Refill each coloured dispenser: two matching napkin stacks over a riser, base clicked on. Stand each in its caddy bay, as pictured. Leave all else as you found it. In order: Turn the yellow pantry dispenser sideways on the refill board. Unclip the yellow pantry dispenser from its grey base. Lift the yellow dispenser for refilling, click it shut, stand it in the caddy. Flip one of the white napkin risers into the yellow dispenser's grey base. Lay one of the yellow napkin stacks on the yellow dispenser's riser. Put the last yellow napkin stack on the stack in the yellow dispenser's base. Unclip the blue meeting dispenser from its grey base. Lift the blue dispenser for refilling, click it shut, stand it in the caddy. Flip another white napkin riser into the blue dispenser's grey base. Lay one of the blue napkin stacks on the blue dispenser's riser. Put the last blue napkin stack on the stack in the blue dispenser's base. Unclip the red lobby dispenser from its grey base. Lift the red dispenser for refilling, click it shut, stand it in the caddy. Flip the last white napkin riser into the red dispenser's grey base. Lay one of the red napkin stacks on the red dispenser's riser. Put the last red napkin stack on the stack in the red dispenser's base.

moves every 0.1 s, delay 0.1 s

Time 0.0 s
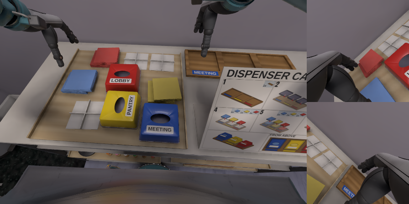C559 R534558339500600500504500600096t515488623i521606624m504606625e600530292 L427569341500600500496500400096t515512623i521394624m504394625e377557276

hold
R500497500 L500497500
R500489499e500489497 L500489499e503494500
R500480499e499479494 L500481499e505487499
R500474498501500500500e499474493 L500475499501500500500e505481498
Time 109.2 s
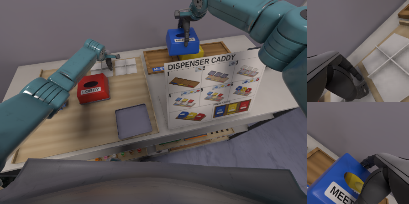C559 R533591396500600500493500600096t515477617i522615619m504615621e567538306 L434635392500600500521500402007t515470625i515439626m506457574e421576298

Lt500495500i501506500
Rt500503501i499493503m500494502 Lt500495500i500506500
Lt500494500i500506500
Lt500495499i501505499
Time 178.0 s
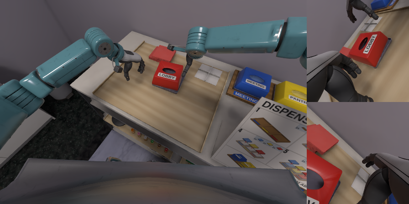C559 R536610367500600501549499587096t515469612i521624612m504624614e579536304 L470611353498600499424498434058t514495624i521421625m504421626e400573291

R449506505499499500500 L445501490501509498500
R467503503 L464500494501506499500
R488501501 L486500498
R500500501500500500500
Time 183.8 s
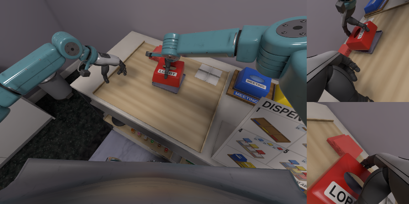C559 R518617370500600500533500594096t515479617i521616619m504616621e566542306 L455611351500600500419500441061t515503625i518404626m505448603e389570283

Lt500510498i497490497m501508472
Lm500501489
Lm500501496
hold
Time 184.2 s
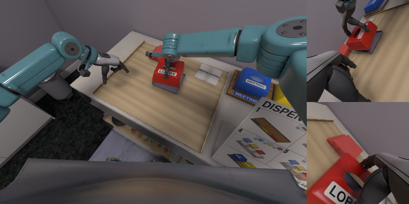C559 R518617370500600500533500594096t515479617i521616619m504616621e566542306 L455611351500600500419500441072t515513623i515394624m506457574e389570283

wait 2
R499480503500498500500 L495501508500492500500t500494502i500511502
R498461508500495500500e506478500 L490501517500484500500t500489502i500517502
R496458516501490500500e503476500 L489501520500481500500t500489501i500516501
R493467523500485500500t498504501i499493502m501494501 L489501520500481500500t500489500i500512500
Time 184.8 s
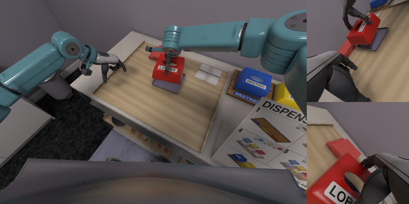C559 R518607372500600500528500596096t515479617i522616619m504616621e567536306 L452612355500600500428500430057t515505625i515408626m506457574e389570284

R492476528500483500500 L489501520500480500500t500491500i500511500
R492481530500482500500 L489501520501480500500t500490500i500512500
R492485529500482500500 L489501519501481501500t500489500i500512500e506499506
R492487527501484501500 L489501519500481501500t500490500i500510500
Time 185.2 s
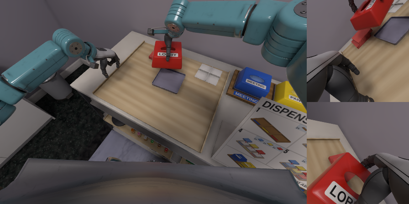C559 R515597384500600500503500600096t515479617i521616618m505616620e562535307 L447612364501600500452500413037t515492625i515423626m506457574e392571286

R495492517501490501500 L489501520500480500500t500491500i500506500
R499498506501496500500 L489501520500480500500t500491500
L489500520501481500500t500494500
L489500520501481500500t501492499i501511498m500500499
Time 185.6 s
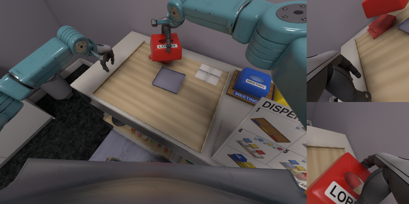C559 R513594390500600500490500600096t515479617i521616618m505616620e558537307 L443613372500600499479499402022t515481625i515430626m506457574e397571289

L489501519500481501500t500498500i500501500m500499500
L489501519500481501500t500496499i500502499
R500499500 L489501520500481500500t499499500i499495501m500500501
L489501520501480500500
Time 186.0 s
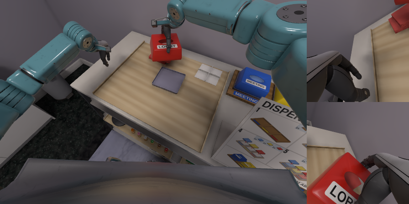C559 R513595390500600501491499600096t515479617i521616618m505616620e558537307 L438613381500600499507499400016t516476624i516434625m506456574e403571294

L489501520501480501500
L490501518500482501500
L494500511500489500500
hold
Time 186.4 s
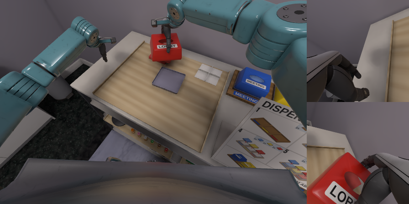C559 R513594390500600501491499600096t515479617i521616618m505616620e558537307 L434613388500600499533499406017t515475624i515431626m506456575e411569299

hold
hold
R500500500
Rt500503501m500493502 B500500497
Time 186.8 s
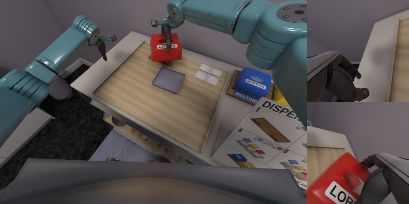C559 R513594390500600501491499600096t515479617i521616618m505616620e558537307 L433613389500600500534500406017t515475624i515431626m506456575e411569299

B500500490
B500500481
B500500471
B500500461
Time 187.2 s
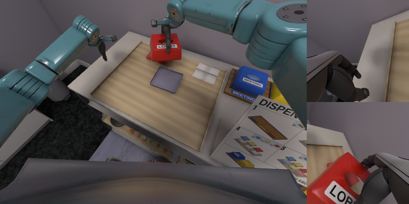C559 R513594390500600501491499600096t516478617i521615618m504616621e560537306 L433613389500600500534500406017t515475624i515431626m506456575e412569300

B500500452
B500500444
B500500438
Rt497503501i500493503 L500500500 B500500433
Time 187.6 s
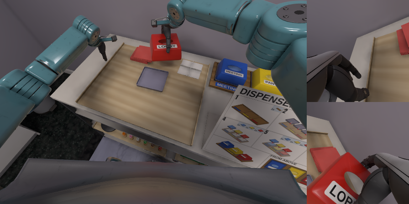C559 R513594390500600501491499600096t516478617i521615618m504616621e561537305 L434613389500600500534499406017t515475624i515431626m506456575e413569301

B500500428
B499500425
B499500423
B500500423
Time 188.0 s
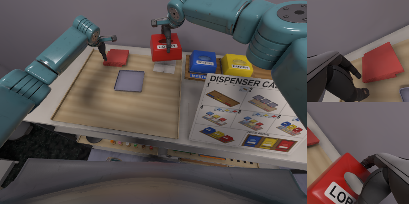C559 R513594390499600501491499600096t515478617i521615619m504615621e561537305 L433614389500600499534499406017t515475624i515431626m506456575e414569302

B500501424
Rt500504501m500494501 B500501427
B500500430
B500500435
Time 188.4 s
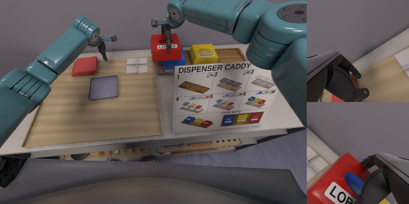C559 R513594390499600501491499600096t515478617i521615619m504615621e561537305 L433614389500600499534499406017t515475624i515431626m506456575e413569301

B500500441
B500500448
B500500457
B500500466
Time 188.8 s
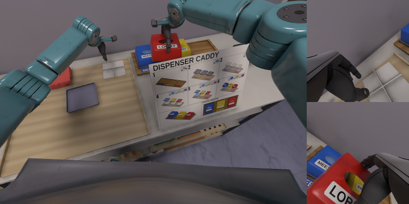C559 R513594390499600501491499600096t516478617i521615619m504616621e560537306 L433613389500600499534499406017t515475624i515431626m506456575e412569300

B500500475
B500500485
hold
hold
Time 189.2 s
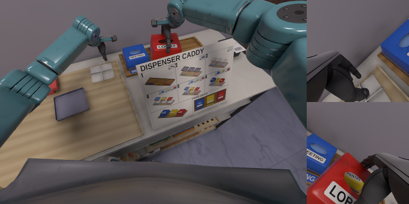C559 R513594390499600501491499600096t516478617i521615619m504616621e558537307 L433613389500600500534500406017t515475624i515431626m506456575e411569299

hold
hold
hold
L502519500
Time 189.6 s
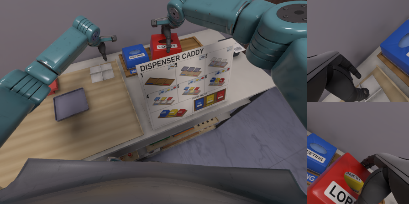C559 R513594390500600501491499600096t516478617i521615619m504616621e558537307 L433613389500600500534500406017t515475624i515431626m506456575e411569299

L503538501
L504544501
L503539501
L502530500
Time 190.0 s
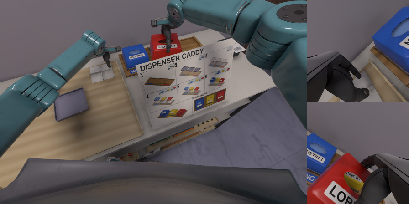C559 R513594390500600501491499600096t516478617i521615619m504616621e558537307 L435630389500600499534499406017t515475624i515431626m506456575e416574298

L500522499
L500512500
Rt498503501 L500504500
hold
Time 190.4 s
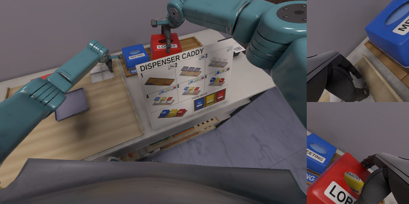C559 R513594390500600501491499600096t515478617i521615619m504615621e558537307 L435636389500600500534500406016t515475624i515431626m506456575e418576298

hold
hold
Li500500499
hold
L499501500
Li500499500
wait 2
Lt500495500i500503501
hold
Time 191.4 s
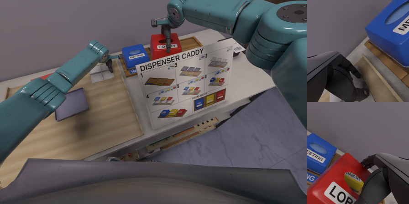C559 R513594390500600501491499600096t515478617i521615619m504615621e558537307 L435636389500600500534500406016t515475624i515432625m506457575e418576298

Lt500495500i500504500
L500501499t500496500i500507500
Lt500496500
Lt500496500i500506500
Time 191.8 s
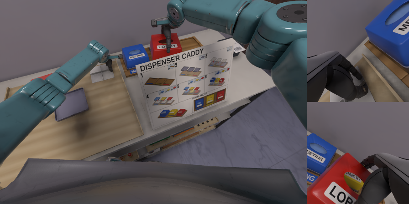C559 R513594390500600501491499600096t515478617i521615619m504615621e558537307 L435636389500600500534500406007t515469624i515437626m506457575e418576298

Lt500496500i501507500
Lt500496500i501507500
Lt500496500i501508499
Lt500495500i501507499
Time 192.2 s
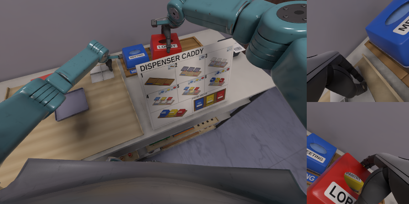C559 R513594390500600501491499600096t515478617i521615619m504615621e558537307 L435636389500600500534500406000t515464624i516445626m506457575e418576298

Lt500495500
Lt500499500i500502500
Lt500496498i501506498m500500499
Lt501493497i502510496m500500497
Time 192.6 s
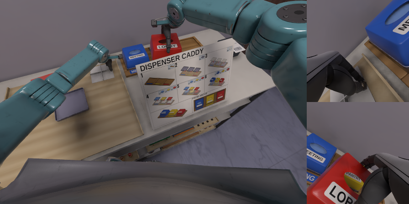C559 R513594390500600501491499600096t515478617i521615619m504615621e558537307 L435636389500600500534500406000t515462625i516448626m506457574e418576298

Li502508497
Li501505498m500500497
Rt500503501i499494503 Li500504498m500500497
Lm500500497
hold
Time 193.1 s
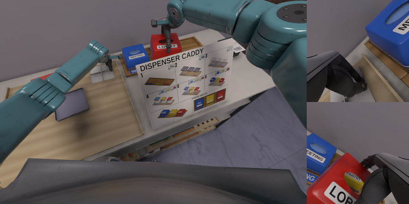C559 R513594390500600501491499600096t515478617i521615619m504615621e558537307 L435636389500600500534499406000t516463625i517450625m506456570e418576298

L499498500500500501500m500500497
L497485499498500506500
L494471498496500512500i501503498m500500497
L491461497496500512500
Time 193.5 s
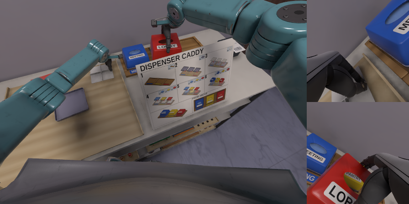C559 R513594390500600501491499600096t516478617i521615619m504615621e558537307 L434632388494600498534500406000t516464625i517450625m506456567e418574299

L489459496496500510500m500500497
L487456495e483483503
L486454494500500500500e477483500
L488455493503499493500m500499499
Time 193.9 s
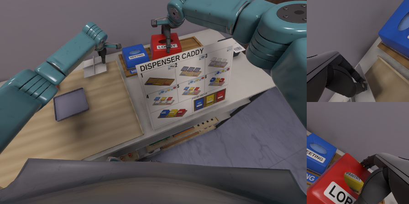C559 R513594390500600501491499600096t516478617i521615619m504615621e558536307 L428614386483598494534500406000t515464625i517450625m506456563e411567300

L491459493505499487500
L493466493506498484500
L494471492506498483500
Rt498503501m501493502 L492475488506498482500
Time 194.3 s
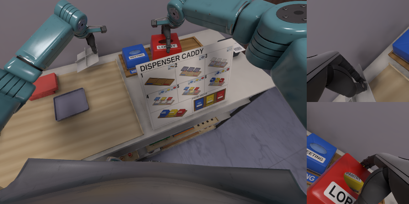C559 R513595390500600501491499600096t516478617i521615619m504615621e558537307 L425599384499600501536501407000t515464625i517450625m506455563e402566297

L489480482506498482500
L483487470507499483500
L478493460507499484500
L474498453506498485500e453499441
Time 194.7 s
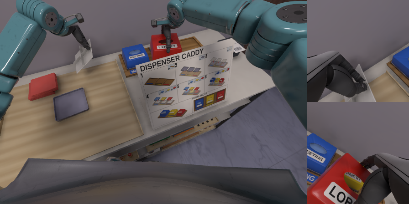C559 R513595390500600501491499600096t515478617i521615619m504615621e558537307 L420590374527596512539501408000t515464625i517450625m506455563e385569280

L473500452506498486500
L476501456505499487500t502490497e460476438
L478501461505499488500e463453443
L480501464505499489500e468424452
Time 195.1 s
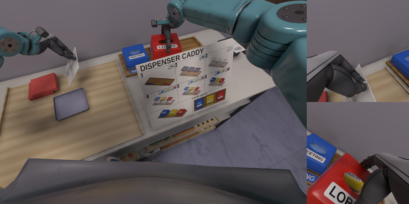C559 R513594390500600501491499600096t515478617i521615619m504615621e558537307 L411590356545587521541501409000t516464625i517450625m506455563e367558254

L484501469504499491500e481405469
L487500472503500491500e496408485
L485501471503500491500e504435487
L484505472503499492500
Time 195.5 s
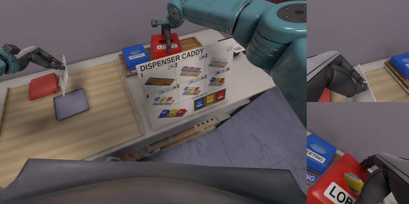C559 R513594390500600501491499600096t515478617i521615619m504615621e558537307 L404590343555579527542501409000t516464625i517450625m506455563e363524244

L486511473503499492500
L488514476502499493500
L493511484501500496500
L498506494
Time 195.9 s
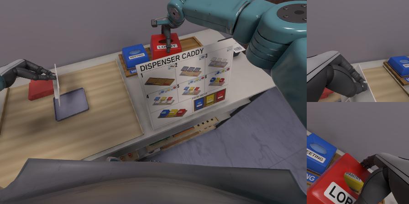C559 R513594390500600501491499600096t515478617i521615619m504615621e559537307 L399593333563571531544501410000t516464625i517450625m506455563e362524235

hold
hold
hold
L496506498501499496500
